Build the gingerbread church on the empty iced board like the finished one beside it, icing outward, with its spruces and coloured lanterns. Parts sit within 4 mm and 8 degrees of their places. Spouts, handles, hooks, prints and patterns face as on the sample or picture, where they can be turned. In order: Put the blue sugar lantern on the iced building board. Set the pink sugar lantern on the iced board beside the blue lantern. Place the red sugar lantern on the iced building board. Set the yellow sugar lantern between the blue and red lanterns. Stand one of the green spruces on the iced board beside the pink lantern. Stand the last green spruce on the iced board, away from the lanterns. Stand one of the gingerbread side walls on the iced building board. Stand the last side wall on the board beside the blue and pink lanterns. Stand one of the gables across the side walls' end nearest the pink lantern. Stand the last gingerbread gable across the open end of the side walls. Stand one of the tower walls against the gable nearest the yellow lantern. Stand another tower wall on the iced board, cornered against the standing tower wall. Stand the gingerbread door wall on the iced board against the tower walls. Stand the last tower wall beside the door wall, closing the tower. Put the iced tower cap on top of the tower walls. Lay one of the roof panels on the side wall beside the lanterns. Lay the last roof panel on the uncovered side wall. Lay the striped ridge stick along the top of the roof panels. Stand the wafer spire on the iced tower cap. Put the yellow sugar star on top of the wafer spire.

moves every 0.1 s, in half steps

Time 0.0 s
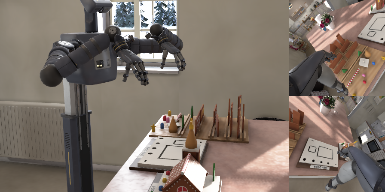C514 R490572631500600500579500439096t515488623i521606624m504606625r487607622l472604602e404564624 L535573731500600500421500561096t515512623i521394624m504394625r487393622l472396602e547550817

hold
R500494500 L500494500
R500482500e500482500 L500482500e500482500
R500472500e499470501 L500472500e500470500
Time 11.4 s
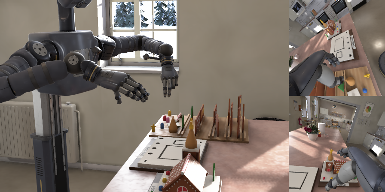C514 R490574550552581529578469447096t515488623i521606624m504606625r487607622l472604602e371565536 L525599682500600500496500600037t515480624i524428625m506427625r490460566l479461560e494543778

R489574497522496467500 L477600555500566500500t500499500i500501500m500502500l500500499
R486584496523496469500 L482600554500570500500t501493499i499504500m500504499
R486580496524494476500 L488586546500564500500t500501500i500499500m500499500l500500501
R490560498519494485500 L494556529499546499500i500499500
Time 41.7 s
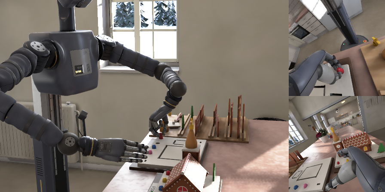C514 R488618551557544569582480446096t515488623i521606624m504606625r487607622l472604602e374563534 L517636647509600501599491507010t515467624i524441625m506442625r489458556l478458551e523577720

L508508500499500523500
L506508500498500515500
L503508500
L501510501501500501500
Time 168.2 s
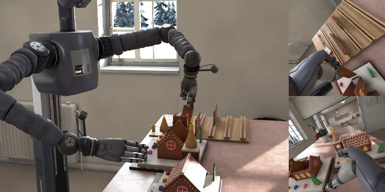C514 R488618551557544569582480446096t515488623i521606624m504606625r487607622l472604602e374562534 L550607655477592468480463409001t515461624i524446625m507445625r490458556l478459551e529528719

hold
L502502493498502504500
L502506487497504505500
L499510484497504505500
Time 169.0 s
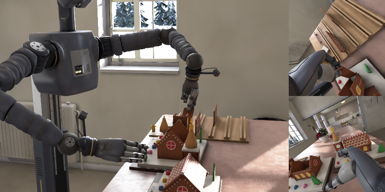C514 R488618551557544569582480446096t515488623i521606624m504606625r487607622l472604602e374562534 L550609652472590466479459411001t515461624i524446625m507445625r490458556l478459551e530530716

L495504507500492500500e498494504
L496502504501490499500
L494498500506490497500
L495494488513494496500
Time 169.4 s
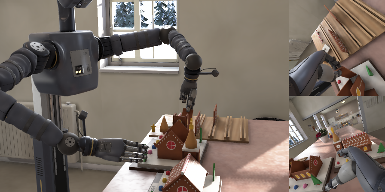C514 R488618551557544569582480446096t515488623i521606624m504606625r487607622l472604602e374562534 L549610652476591467485462409001t515461624i524446625m507445625r490458556l478459551e530529716

L497492479520498495500
L496492471522502494500
L497492470522502494500
L499494472520504493500
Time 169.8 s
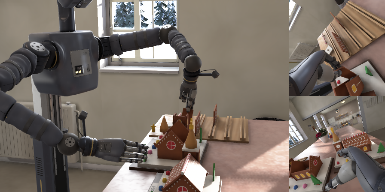C514 R488618551557544569582480446096t515488623i521606624m504606625r487607622l472604602e374562534 L549608647479596482483478404001t515461624i524446625m507445625r490458556l478459551e530528703

L497496476517504492500
L490498482512502489500
L482498489508502485500
L476500492505502482500
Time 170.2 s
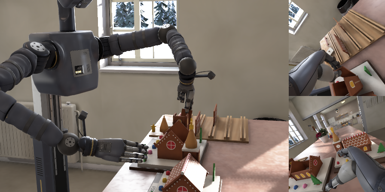C514 R488618551557544569582480446096t515488623i521606624m504606625r487607622l472604602e374562534 L546608643488599491479488403001t515461624i524446625m507445625r490458556l478459551e528527694

L474504492505502482500
L475506487509500484500
L478506482513500488500
L485508481513500494500e488504454
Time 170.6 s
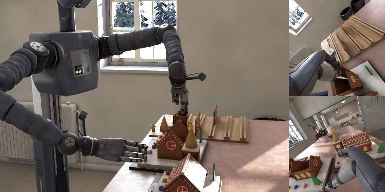C514 R488618551557544569582480446096t515488623i521606624m504606625r487607622l472604602e374562534 L541609640499600498478498403001t515461624i524446625m507445625r490458556l478459551e527526688

L491510484510498496500e489504464
L493506493
hold
hold
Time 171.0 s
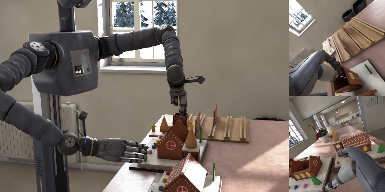C514 R488618551557544569582480446096t515488623i521606624m504606625r487607622l472604602e374562534 L541610639500600502479502402001t515461624i524446625m507445625r490458556l478459551e525527682

hold
Lt502487496i499507498m499506497
L501498499t501496499i500502499m500502499
Lt500501500i500499500m500499500
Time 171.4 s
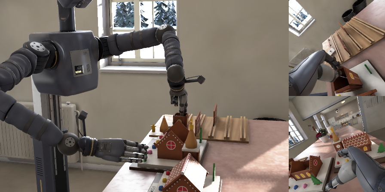C514 R488618551557544569582480446096t515488623i521606624m504606625r487607622l472604602e374562534 L541610639500600502479502402002t515462625i524446626m507444625r490458556l478459551e525527683

Lt500502500i500498500m500498500
Lt500503500i500497500m500497500
Lt500504500i500496500m500496500
Li499495500m500496500r500500503l500501502
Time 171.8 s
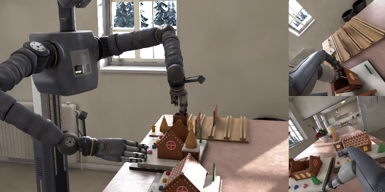C514 R488618551557544569582480446096t515488623i521606624m504606625r487607622l472604602e374562534 L541610639500600502479502402010t515466625i524442626m507441625r490458556l478459551e525527683

Lr500501504l500502505
Li500498500r500502507l500501504
L499490501t500506500i500493500m500494500r500500504
L499472501t500515500i500485500m500485500r500500504l501500502
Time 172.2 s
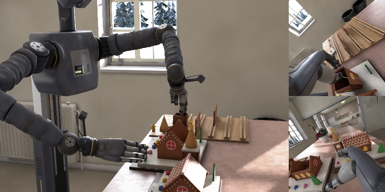C514 R488618551557544569582480446096t515488623i521606624m504606625r487607622l472604602e374562534 L541609639500600502479502402019t515470625i524436626m507436625r490459562l478460556e525526683

L500456500500506500500t500522500i500479500m500478500r500500502
L501444501500516500500t500526500i500474500m500474500r500500502l500500502
L505432503500534500500t500524500i500477500m500477500r500500502l500500502
L510420505500554500500e491438538
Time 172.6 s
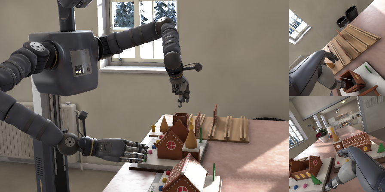C514 R488618551557544569582480446096t515488623i521606624m504606625r487607622l472604602e374562534 L541597639500600501465501406071t515496625i524409626m507410626r490459565l478460558e524519687

L514418506499568501500t500508499i500493499r500501501e490436552
L515428508499574501500r500501501l501500501e491446565
L518440511499576501500e495462575
L522452513499576501500l500501501e496474582
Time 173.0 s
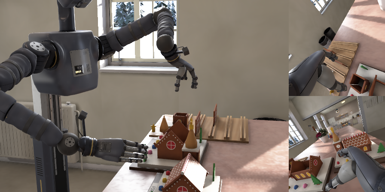C514 R488618551557544569582480446096t515488623i521606624m504606625r487607622l472604602e374562534 L545580641500600500417500444086t515504624i524402625m507403625r490460566l479460559e523507701

L522462513500576503500e495484588
L521468514500576503500e497496592
L520474517498576504500e496508595
L519480518500576503500e495520596
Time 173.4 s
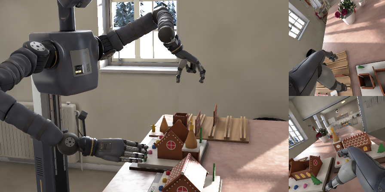C514 R488618551557544569582480446096t515488623i521606624m504606625r487607622l472604602e374562534 L550574644497600500400497498086t515504624i524402625m507403625r490460566l478461560e522506720

L519488521500578503500e492530593
L516492524500578503500e490534587
L513498526500576503500e487538581
L510504529501576501500e488544573
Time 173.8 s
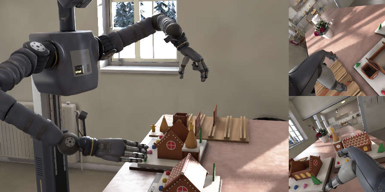C514 R488618551557544569582480446096t515488623i521606624m504606625r487607622l472604602e374562534 L553572649496600503416495553086t515504624i524402625m507403625r490460566l478461560e520513739

L508512533501576501500e488546565
L504518537501576501500e489546553
L499526544500578500500e488546546
L495532548500578500500
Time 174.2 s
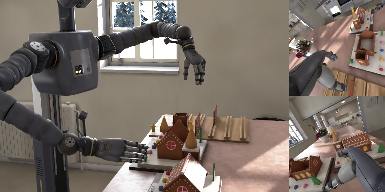C514 R488618551557544569582480446096t515488623i521606624m504606625r487607622l472604602e374562534 L553577658498600505459494591086t515504624i524402625m507403625r490460566l478461560e517523751

L490538552500578500500
L486548556501578501500
L480554561500578500500
L477560567500578500500
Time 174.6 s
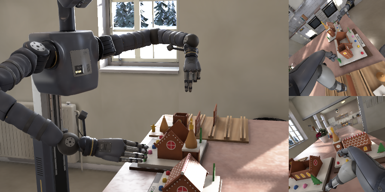C514 R488618551557544569582480446096t515488623i521606624m504606625r487607622l472604602e374562534 L550588671501600506515494599086t515504624i524402625m507403625r490460566l478461560e515533758

L474564569500578500500e492526515
L471570572499578501500e494520511
L466572573499578501500e497516505
L466574573497578503500
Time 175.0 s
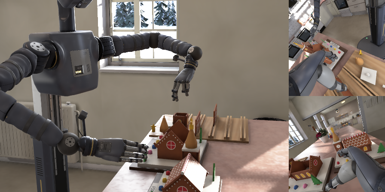C514 R488618551557544569582480446096t515488623i521606624m504606625r487607622l472604602e374562534 L543603687503600503567496574086t515504624i524402625m507403625r490460566l478461560e513538760

L468576569497578503500
L468582566497576503500
L473586554498572504500
L481590539500564503500
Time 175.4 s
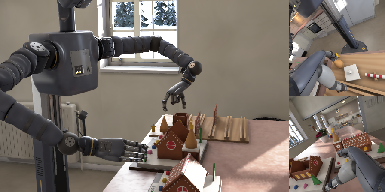C514 R488618551557544569582480446096t515488623i521606624m504606625r487607622l472604602e374562534 L536621700500600500596500527086t515504624i524402625m507403625r490460566l478461560e515543759

L489578523500548503500e525516464
L495556510500528500500e518510473
L499534501500512500500e511506482
L499514501500504500500
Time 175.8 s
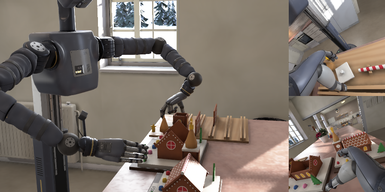C514 R488618551557544569582480446096t515488623i521606624m504606625r487607622l472604602e374562534 L535632702499600500600501509086t515504624i524402625m507403625r490460566l478461560e519546753

L500502500
hold
hold
L501508499t500494500i500506500m500505500
L503518500
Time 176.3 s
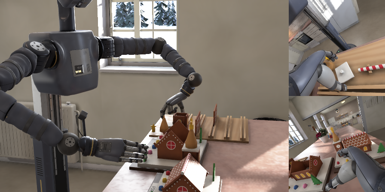C514 R488618551557544569582480446096t515488623i521606624m504606625r487607622l472604602e374562534 L535633702500600500600500509086t515504624i524402625m507403625r490460566l478461560e519546752

L501526501i500506500m500505500
L500530500t500495500i500506500m500505500
L500530500t500495500i500506500m500505500
L500524500t500495500i500506500m500505500
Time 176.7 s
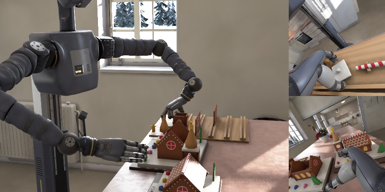C514 R488618551557544569582480446096t515488623i521606624m504606625r487607622l472604602e374562534 L536639702500600500600500509069t515496624i524412625m507411625r490460566l478461560e520549750

L500512500t500495500i500506500m500505500
L499510501500500500500t500494500i500506500m500505500
Li500505500m500505500
Li500500501m500505500
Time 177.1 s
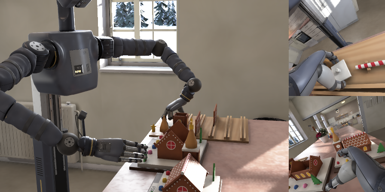C514 R488618551557544569582480446096t515488623i521606624m504606625r487607622l472604602e374562534 L536640701502600500600498509062t516494624i524418625m506416625r490460566l478461560e520549750

Lt499493500i500499500m500505500
Li500499500m500501500
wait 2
Lt499493501
Lt499493501
Lt499495501i500501500m500502500
Lt500490500i500504500m500504499r500500498l501499498
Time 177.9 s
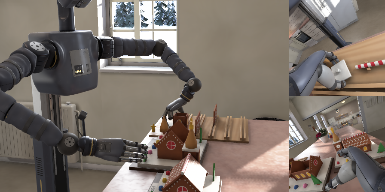C514 R488618551557544569582480446096t515488623i521606624m504606625r487607622l472604602e374562534 L536640702502600500600498509061t516494625i524417625m507418626r490460566l478461560e520549750

Lt500485499i500506500m500506499r500500497
Lt500481499i499507500m500507499l501499497
L497506503r500500497
L496502501i499507499m499508498r500500497l500500498
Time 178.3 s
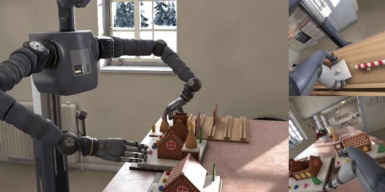C514 R488618551557544569582480446096t515488623i521606624m504606625r487607622l472604602e374562534 L536640702502600500600498509057t515491624i523420626m507419625r490460563l479460557e520549750

L491500502t501487499i500505499m499507499r500500497l500500498
L487500504t501491499i500503499m500504499r500500497l500500498
L486502505t501490500i500501500r500499498l500499498
L484502506
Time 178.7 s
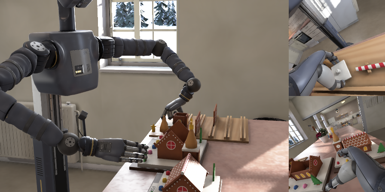C514 R488618551557544569582480446096t515488623i521606624m504606625r487607622l472604602e374562534 L534640702501600500600499509057t515492624i523421625m507420625r490460560l479460554e519549752

hold
hold
hold
L497504503t501494500m500502500l500500501
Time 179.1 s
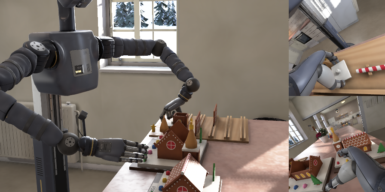C514 R488618551557544569582480446096t515488623i521606624m504606625r487607622l472604602e374562534 L533640702501600500600499509057t515492624i523420625m507420625r490459559l479459554e519549752

Lt500499500i500501500m500501500l500500501
L497506503t500501500i500499500m500499500l500500499
L499508501t500502500i500497500m500497500l500500499
L499508501t500503500i500495500m500496500
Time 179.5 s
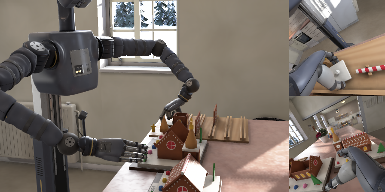C514 R488618551557544569582480446096t515488623i521606624m504606625r487607622l472604602e374562534 L533641702501600500600499509063t514497624i523419625m507418625r490459559l478459553e519549752

Lt501502500i500495500m500495500
hold
hold
hold
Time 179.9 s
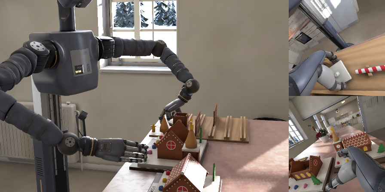C514 R488618551557544569582480446096t515488623i521606624m504606625r487607622l472604602e374562534 L533641703500600500600500509069t514499624i523415625m507414625r490459559l478459553e519549752

hold
hold
L501496501t501501501i500495500m500495500r500500502l500500502
L501492501r500501504
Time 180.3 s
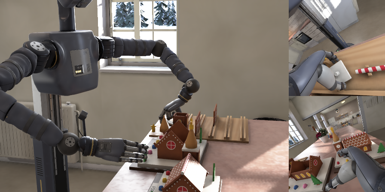C514 R488618551557544569582480446096t515488623i521606624m504606625r487607622l472604602e374562534 L533641703500600500600500509072t515499624i523412625m507412625r490459560l478459554e519549752

L503490500r500501505
L503490500t500498500i500498500l500500502
L503492500
L503494500r500500502
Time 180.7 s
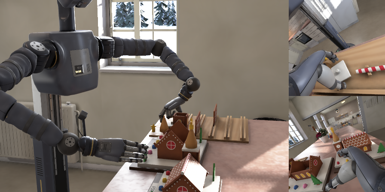C514 R488618551557544569582480446096t515488623i521606624m504606625r487607622l472604602e374562534 L534639703500600500600500509074t515498625i524409625m507409625r490460565l478459557e519548753

Ll501502503
Lt500499500
hold
hold
L500506497
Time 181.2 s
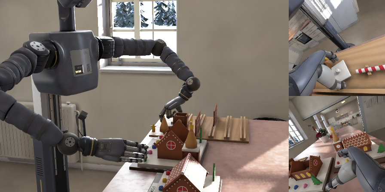C514 R488618551557544569582480446096t515488623i521606624m504606625r487607622l472604602e374562534 L534639703500600500600500509073t515497625i524409625m507409625r490460566l479461559e519548753

L500512497
L500512497
L499510499
L500506500
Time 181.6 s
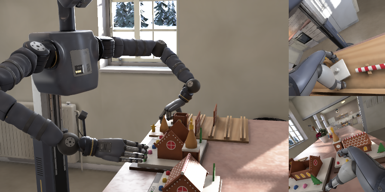C514 R488618551557544569582480446096t515488623i521606624m504606625r487607622l472604602e374562534 L534641702500600500600500509073t515497625i524409625m507409625r490460566l479461559e519549752

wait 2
Lt500498500i500504500m500504500
L500502500t500497500m500505500
Li500505500
Lt500497500i500505500m500505500
